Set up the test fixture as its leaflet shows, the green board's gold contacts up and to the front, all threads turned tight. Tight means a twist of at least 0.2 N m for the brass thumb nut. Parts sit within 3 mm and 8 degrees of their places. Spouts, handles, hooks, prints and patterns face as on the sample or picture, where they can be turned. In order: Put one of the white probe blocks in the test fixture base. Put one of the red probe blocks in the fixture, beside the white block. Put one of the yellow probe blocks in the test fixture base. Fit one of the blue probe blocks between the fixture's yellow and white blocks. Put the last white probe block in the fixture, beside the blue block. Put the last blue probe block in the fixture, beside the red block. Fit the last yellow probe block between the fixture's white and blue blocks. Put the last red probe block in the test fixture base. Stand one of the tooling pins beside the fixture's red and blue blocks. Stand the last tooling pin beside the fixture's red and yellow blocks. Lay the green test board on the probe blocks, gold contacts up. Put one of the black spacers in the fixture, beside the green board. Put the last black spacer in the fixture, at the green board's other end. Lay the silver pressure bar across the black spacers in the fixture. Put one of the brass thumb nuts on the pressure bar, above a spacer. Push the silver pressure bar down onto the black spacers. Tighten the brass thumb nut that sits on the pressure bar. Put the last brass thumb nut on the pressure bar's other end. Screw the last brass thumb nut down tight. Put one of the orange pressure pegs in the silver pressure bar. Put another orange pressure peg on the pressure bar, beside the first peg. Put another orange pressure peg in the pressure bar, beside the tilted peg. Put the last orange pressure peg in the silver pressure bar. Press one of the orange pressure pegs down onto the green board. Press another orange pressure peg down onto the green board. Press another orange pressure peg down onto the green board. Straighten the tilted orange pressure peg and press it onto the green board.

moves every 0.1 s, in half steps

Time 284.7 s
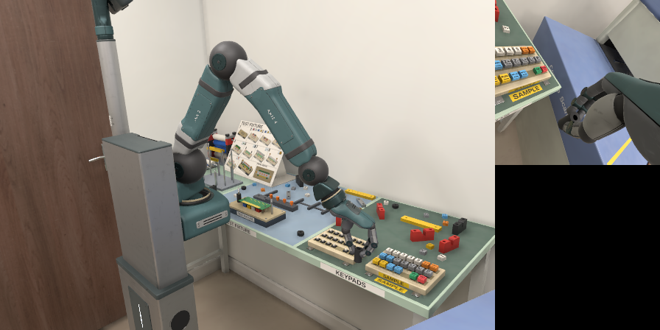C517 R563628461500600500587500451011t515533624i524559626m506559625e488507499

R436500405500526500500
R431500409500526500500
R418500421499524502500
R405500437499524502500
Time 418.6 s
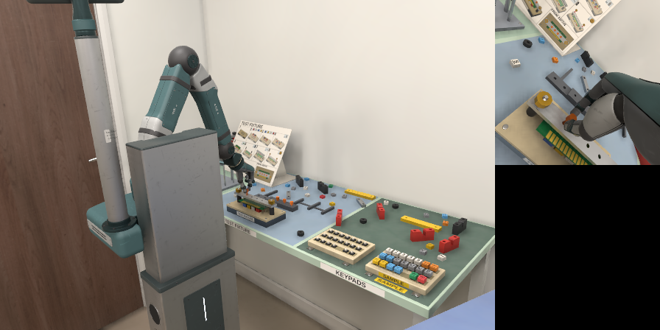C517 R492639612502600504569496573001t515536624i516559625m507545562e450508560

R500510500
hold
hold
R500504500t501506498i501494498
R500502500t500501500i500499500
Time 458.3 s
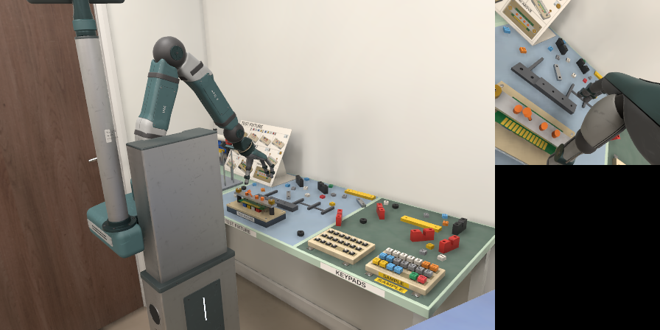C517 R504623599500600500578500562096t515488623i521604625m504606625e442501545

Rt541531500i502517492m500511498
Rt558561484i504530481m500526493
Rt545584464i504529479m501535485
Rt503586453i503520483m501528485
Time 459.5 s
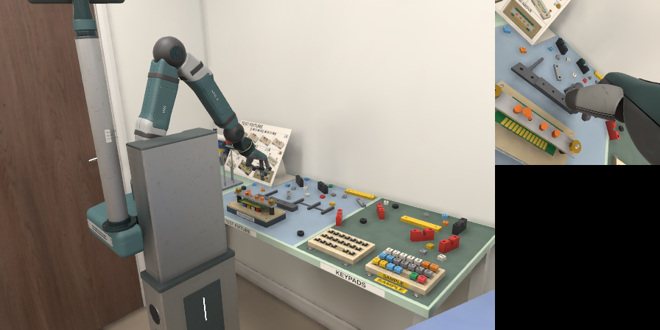C517 R504623599500600500578500562000t539566587i516562628m505549593e442501545

Rt485480494m501495486
Rt491491497i501496499
Rt495498498i501496499m501499495
R501508498t497498499i500496499m500500495
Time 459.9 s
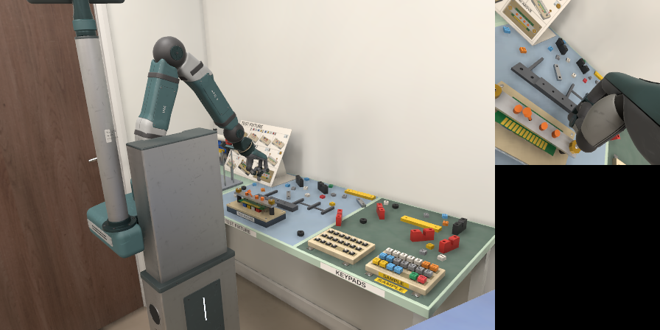C517 R504623599500600500578500562000t523546581i517551625m506544579e442501545

R505516496500502500500
R507528493
R510540492500504500500
R509546489500504500500
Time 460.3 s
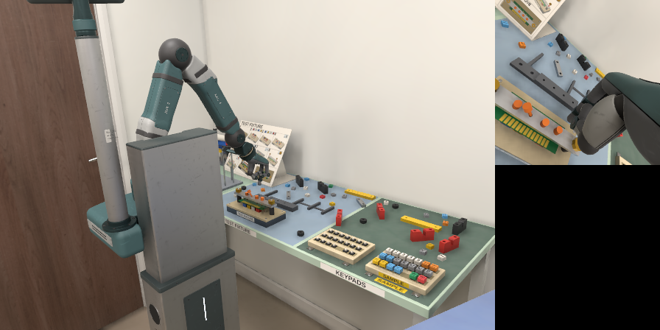C517 R505629598500600500579500561000t521544581i517548625m506544575e446503548

R511546488500504500500
R509538489
R507528493500502500500
R503520495
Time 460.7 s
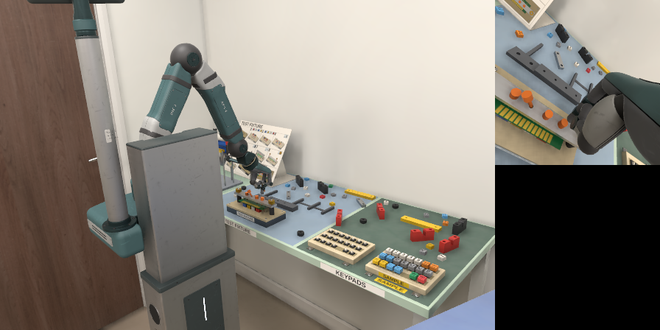C517 R507637596500600500581501559000t521544581i517548625m506544575e453506552

R501518498
R499520497
R496522495
R494524494
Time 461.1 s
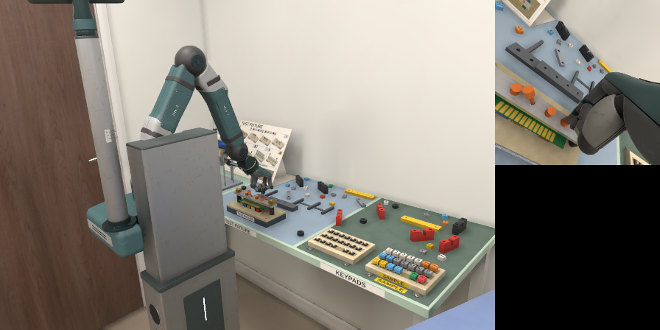C517 R508640595500600500581500559000t521544581i518545623m506544575e456508553

R494532494
R493532496i499505502
hold
R492520494
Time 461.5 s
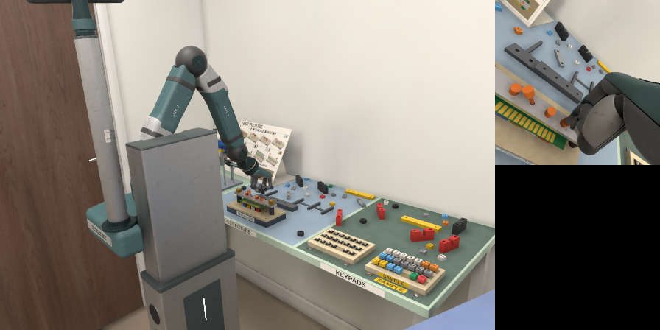C517 R508640596501600501581499558000t521544581i518542622m506544575e456508554

R492504494i499507503
R490492501i499507502
R489480509499496502500i499507502
R476480529500490500500i499503501
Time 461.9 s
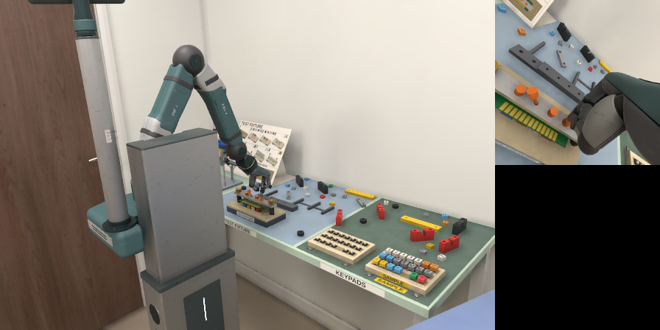C517 R506638596499600500580501559000t521544581i517550625m506544575e453507552

R459490547500482500500i500497499
R457500551500482500500i501496499
R467504543500486500500
R479510524
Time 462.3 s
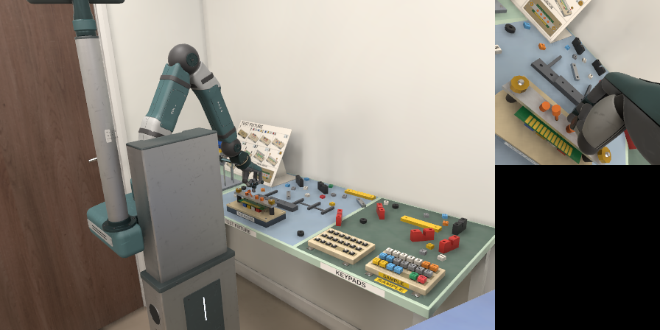C517 R498638605500600499573501568000t521544581i517548625m506544575e450506556

R491516511
R496520502
R498522499500500500500
R498522499
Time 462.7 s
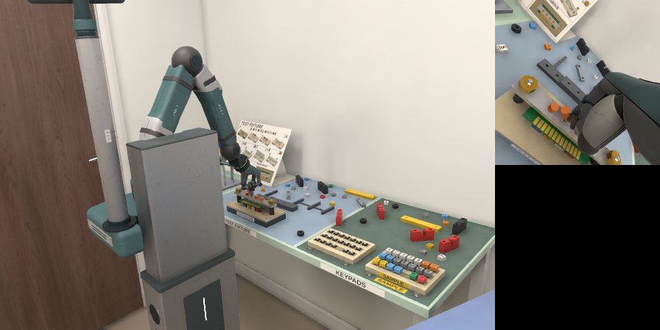C517 R497641606500600500572500569000t521544581i518548625m506544575e453508558

R498522499
R497516501
R497514501i499501500
Ri499503501
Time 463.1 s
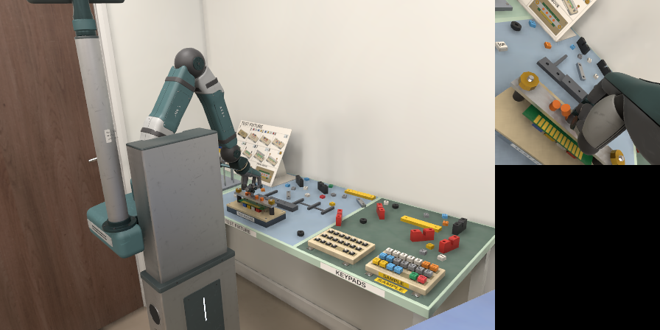C517 R498643606500600500573500569000t521544581i518546624m506544575e454509560

Ri499503501
R496510499i499504501
R496500499
R496484499i499503501
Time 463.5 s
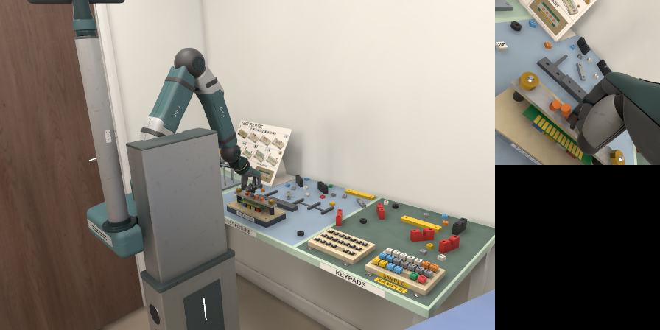C517 R497643606500600500573500569000t521544581i517547624m506544575e454509559

R501458498i499502501
R507432493500502500500i500499500
R519426479500508500500
R529434467500512500500
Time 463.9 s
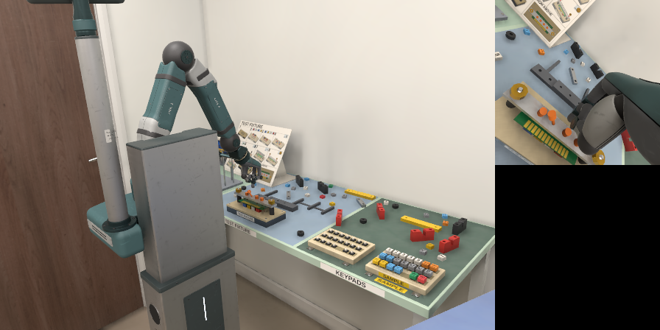C517 R498633605500600500573500568000t521544581i517549625m506544574e446503551

R531452468500512500500
R527468474500508500500
R516484484
R507494493500502500500
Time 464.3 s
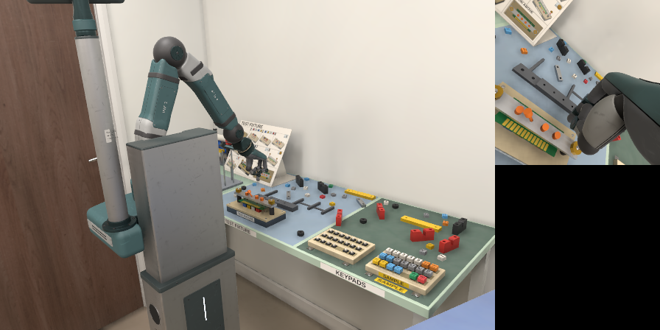C517 R504623599500600500578500562000t521544581i517548625m506544574e442501545

hold
hold
hold
Rt500501505i499506502m500500502
Rt498495524i499523504m499502517
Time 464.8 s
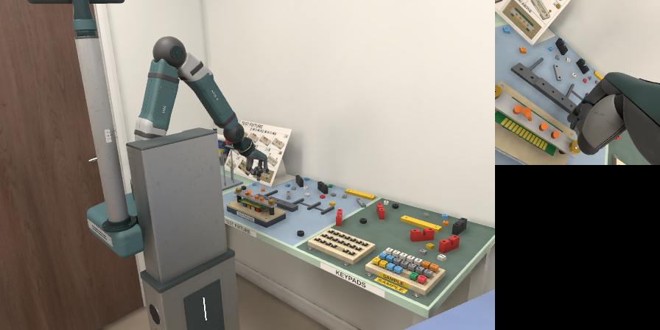C517 R504623599500600500579500562000t521544581i517548625m506544575e442501545

Rt496473541i500540503m498517538
Rt495449536i504548499m498550546
Rt497453518i504537496m499554532
Rt498469501i504522495m500542511
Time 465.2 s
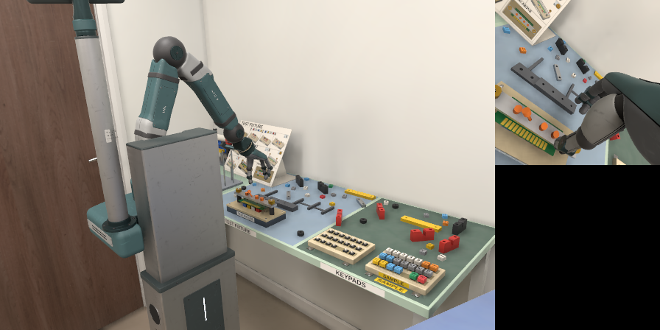C517 R504623599500600500579500562074t516501626i519596627m504585625e442501545

Rt499487497m500521500
Rm500509499
hold
hold
Rt500499500
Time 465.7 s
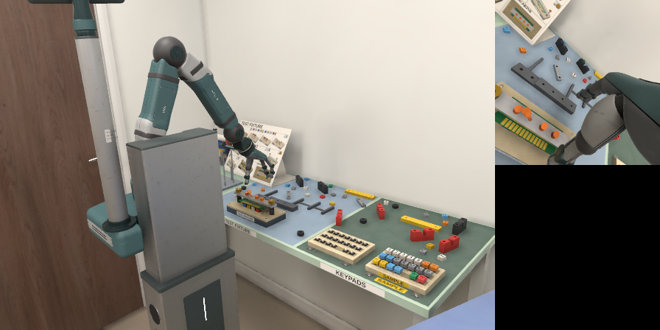C517 R504623599500600500579500562096t515488623i521602626m504606625e442501545

hold
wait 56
Rt501501500i500504499
Rt519511503i501511496m500504499
Rt549541496i503521490m500514497
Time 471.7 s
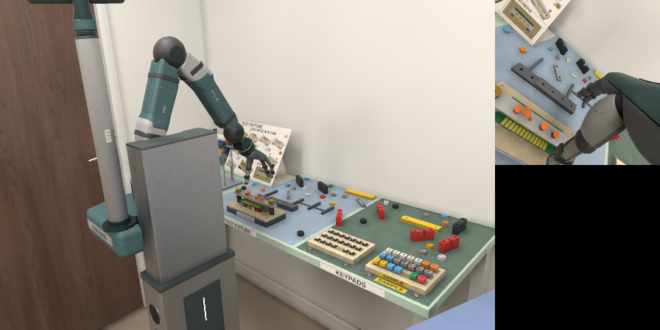C517 R504623599500600500579500562096t516489623i521605625m504606625e442501545

Rt558570478i504531479m500528492
Rt534588458i504529477m500536484
Rt493580455i503518483m501531481
Rt483547470m501514489
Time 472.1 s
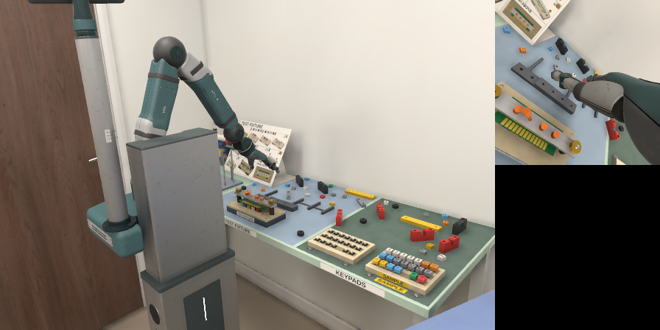C517 R504623599500600500579500562054t579569595i525636605m504641614e442501545

Rt484519489i501504496m500504495
Rt494500502i496490508m500490507
Rt494485511i491461524m499453520
Rt486470514i491429525m500410502
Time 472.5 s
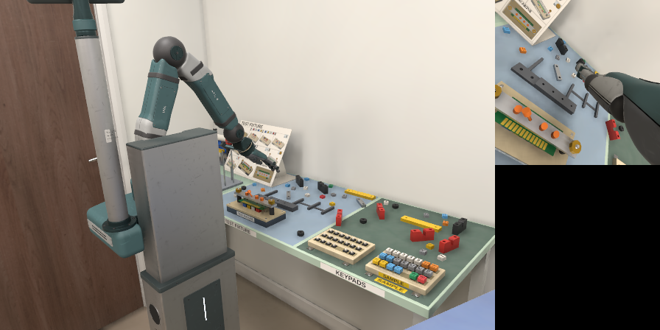C517 R504623599500600500579500562018t559597580i521626613m504633617e442501545

Rt475459507i496425512m502410463
Rt469458496i499451501m503446453
Rt477472492i501479497
Ri500494499
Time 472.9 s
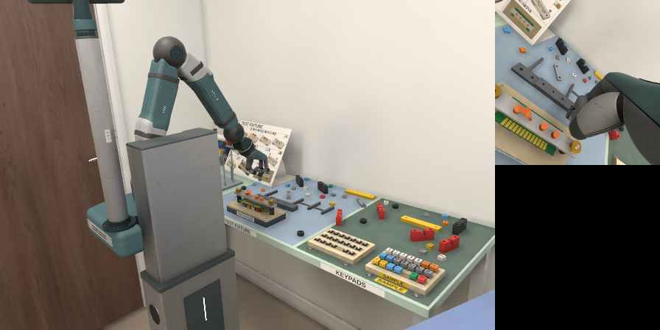C517 R504623599500600500579500562000t527550584i516555626m506544580e442501545

Rt496497497i500497499m500499494
R499502502t497497498i500495498
R495510504500498500500t498498499m500500497
R491520511500496500500i500499500
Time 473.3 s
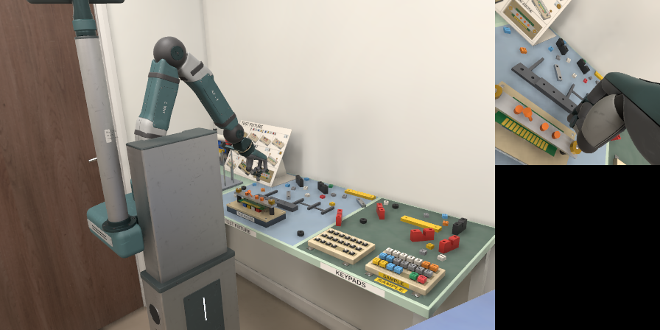C517 R504624599500600500578500562000t522544580i517547624m506543574e442501545

R485532519500494500500
R480542523500492500500
R476546525500492500500i500501500
R476546525500492500500
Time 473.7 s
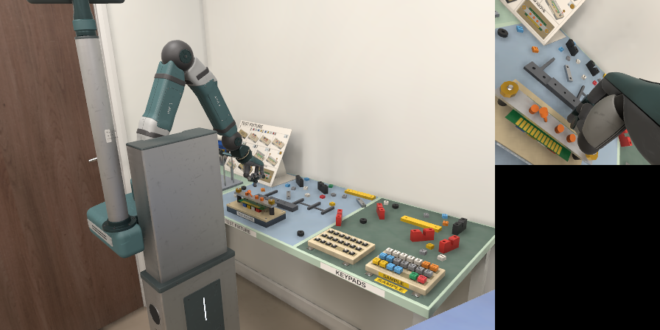C517 R501631603500600500575500566000t521544580i517548624m506543574e447504552

R481536521500494500500
R487526513500496500500
R493520507i500502501
R496518502
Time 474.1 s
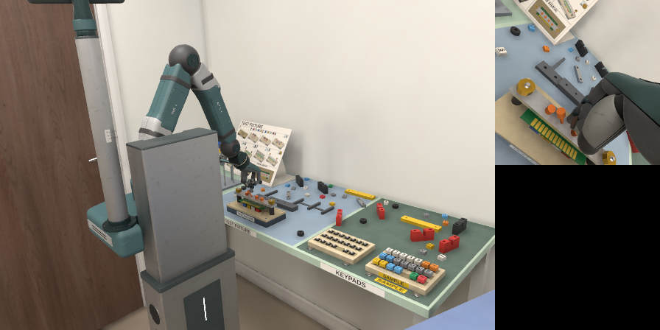C517 R497639606500600500572500569000t521544580i518546624m506543574e451507557

R498520499
R498520499
R500520500
R500520500i499500500
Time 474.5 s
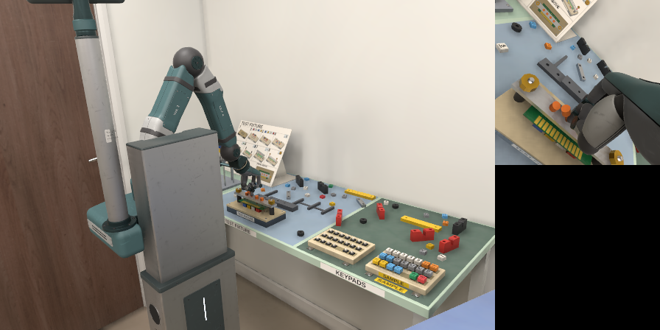C517 R497642606500600500573500569000t521544580i518547624m506543574e453509559

hold
Ri499502501
Ri499503501
Ri499504501
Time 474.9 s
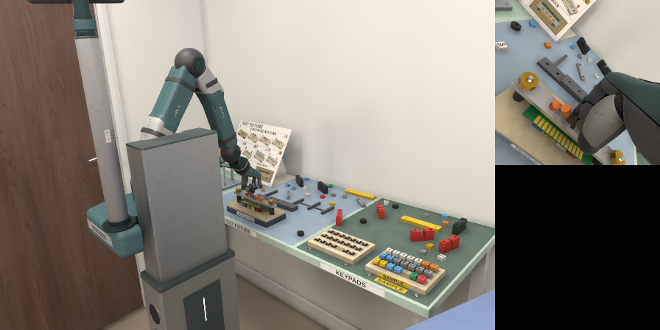C517 R498643606500600500573500569000t521544580i518546624m506543574e454509560

R496508499
R496496499
R497476501
R502450497i499505501
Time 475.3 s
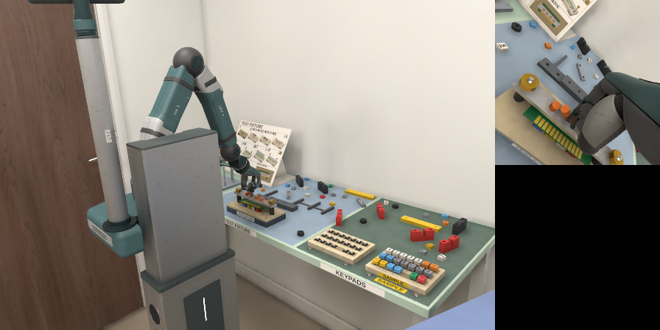C517 R497641606500600500573500569000t521544580i517547624m506543574e452508558

R511428488500504500500i499504501
R522428474500508500500i500502501
R532438466500512500500
R530456469500512500500i500501500
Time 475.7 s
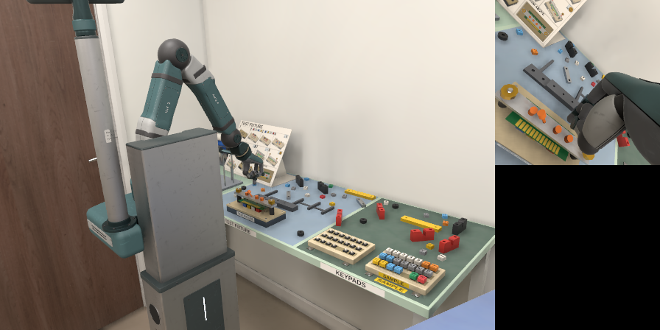C517 R501627602500600500576500565000t521544580i517548625m506543574e444502548

R523472477500508500500
hold
R506498494
hold
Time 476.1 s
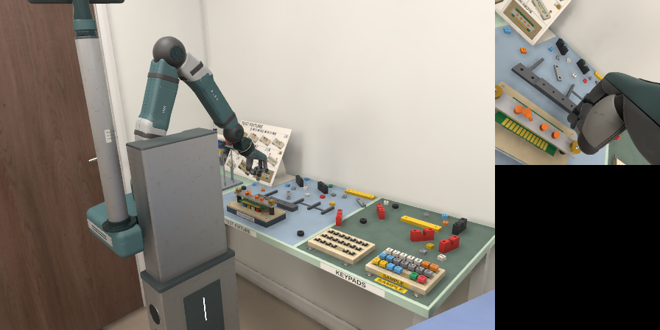C517 R504623599500600500578500562000t521544580i517548624m506543574e442501545

hold
R500500500
Rt500500510i499510503m500500505
Rt498490532i499530505m499504523
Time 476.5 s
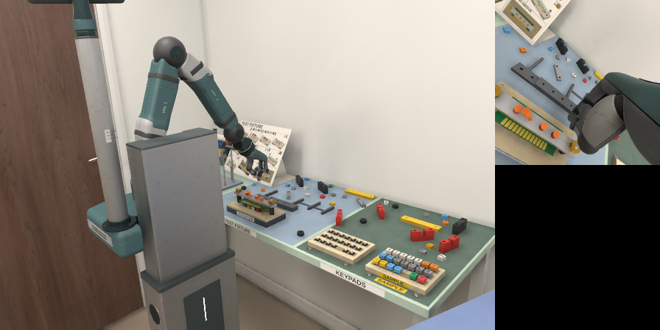C517 R504623599500600500578500562000t521545583i517551625m506543576e442501545

Rt495464542i501546501m498527543
Rt495446530i503543497m498551543
Rt497458513i505529495m499557525
Rt499476500m500532507
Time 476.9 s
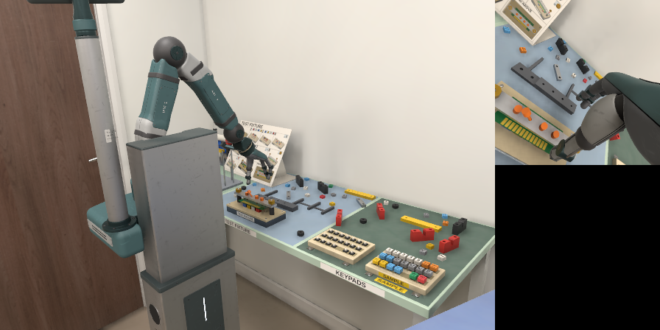C517 R504623599500600500578500562089t516494625i520600626m504596626e442501545

Rt499490498m500517500
hold
hold
Rt500499500
Ri499504499m500493500
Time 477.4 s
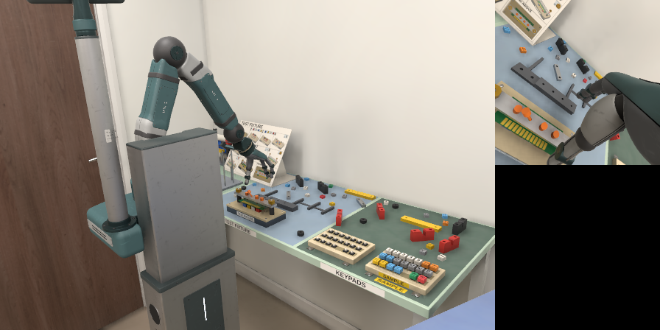C517 R504623599500600500578500562096t515487623i521602625m504606626e442501545

Ri497504498m500464492
Ri495503498m501444470
Rm502451453
Ri497501500m502475459
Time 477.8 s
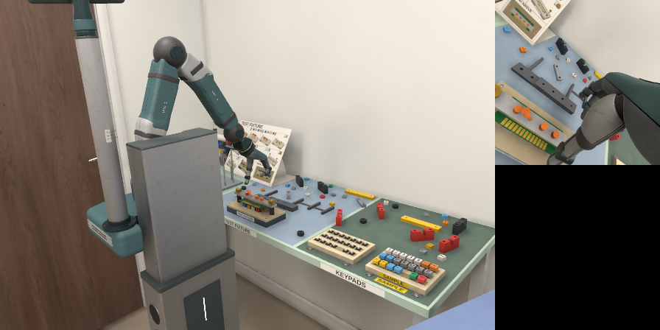C517 R504623599500600500578500562075t515488623i517605623m505550597e442501545

Rm501494478
hold
Rm500500498
hold
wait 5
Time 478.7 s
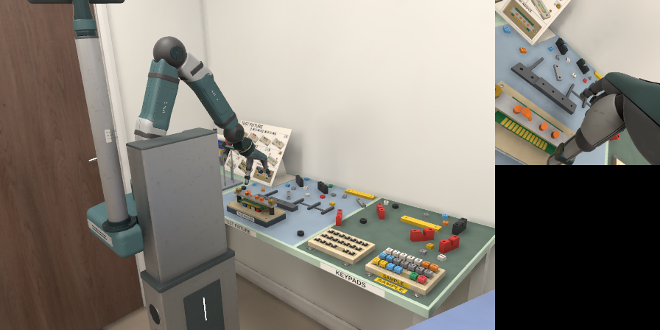C517 R504623599500600500578500562072t515488623i515606624m506544574e442501545

R497504505t500515502i500484502
R492508509500498500500t500516502i500483502
R489510512500496500500t500514501i500486501
R489508512t500509500i500489500
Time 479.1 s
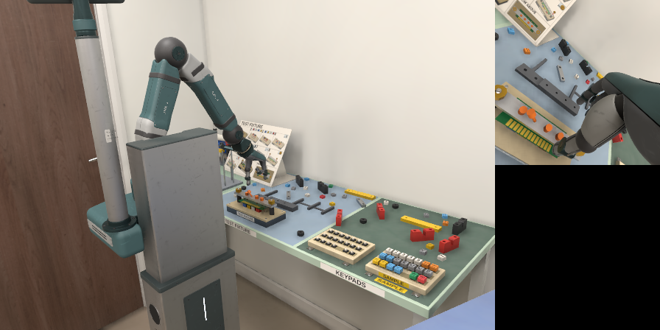C517 R503625601500600500577500564047t515504625i515588626m506544574e443501546

R489508512502498501500t500509500i500489500
R488510514500496500500t500510500i500489500
R488512514500496500500t500509500i500489500
R488512514500496500500t500508500i500488500
